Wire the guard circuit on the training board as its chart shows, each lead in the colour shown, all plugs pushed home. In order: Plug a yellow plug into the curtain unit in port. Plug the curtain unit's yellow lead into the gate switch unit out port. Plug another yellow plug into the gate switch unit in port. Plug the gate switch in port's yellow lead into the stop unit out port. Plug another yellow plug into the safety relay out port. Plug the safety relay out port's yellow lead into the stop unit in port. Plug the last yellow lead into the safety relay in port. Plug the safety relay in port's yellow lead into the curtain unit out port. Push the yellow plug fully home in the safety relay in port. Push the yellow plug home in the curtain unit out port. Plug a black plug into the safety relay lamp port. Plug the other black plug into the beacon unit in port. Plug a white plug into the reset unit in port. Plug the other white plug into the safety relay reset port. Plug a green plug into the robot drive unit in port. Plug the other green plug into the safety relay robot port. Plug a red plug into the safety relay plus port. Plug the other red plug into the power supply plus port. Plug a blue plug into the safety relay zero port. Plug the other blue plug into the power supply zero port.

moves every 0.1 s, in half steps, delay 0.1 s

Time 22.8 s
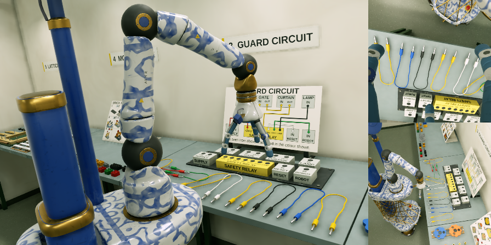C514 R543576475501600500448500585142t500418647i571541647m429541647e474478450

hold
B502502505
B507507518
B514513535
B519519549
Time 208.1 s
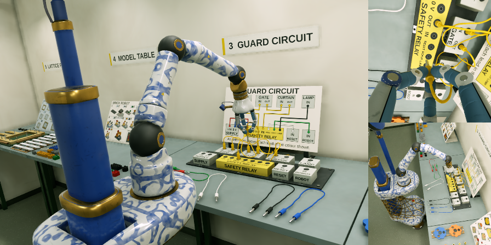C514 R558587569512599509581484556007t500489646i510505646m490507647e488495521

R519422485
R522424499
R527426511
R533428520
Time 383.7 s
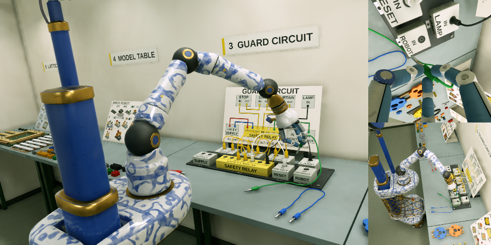C514 R604598534548588503587452506014t500481646i511504646m487503647e500509529

R529564519
R515534511
hold
hold
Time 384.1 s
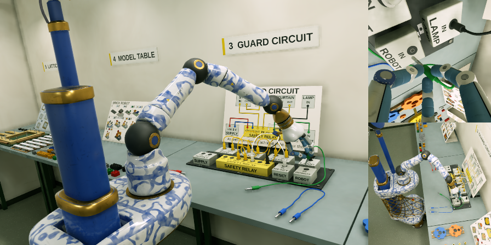C514 R611611538553585503585447507014t500481646i511504646m487503647e507518532

R498500502502500498500
hold
hold
R506512502
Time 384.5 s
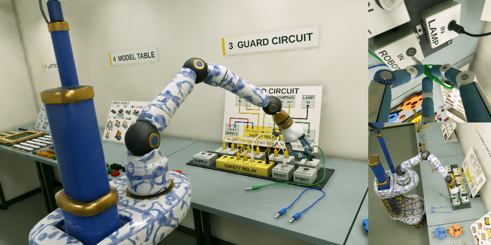C514 R610611538554584504584446506014t500481646i511504646m487503647e507517531

R510524504
R506522502
R500514500
R500508498
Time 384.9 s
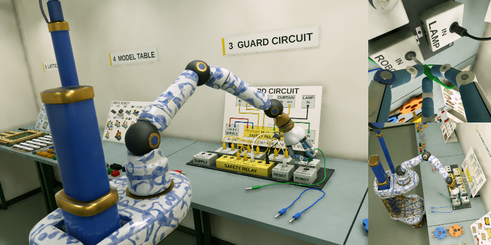C514 R612615539554584504584446506014t500481646i511504646m487503647e509520532

R500508500
R496504500
R490500500
R490498500
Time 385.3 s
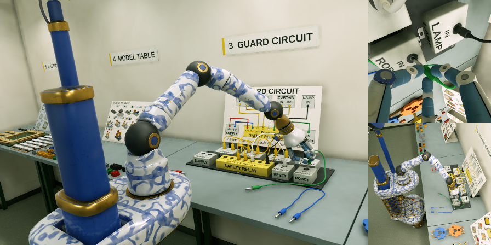C514 R612616538554584504584446506014t500481646i511504646m487503647e509520531

R490500500
R490502498
R490502498
R490502498
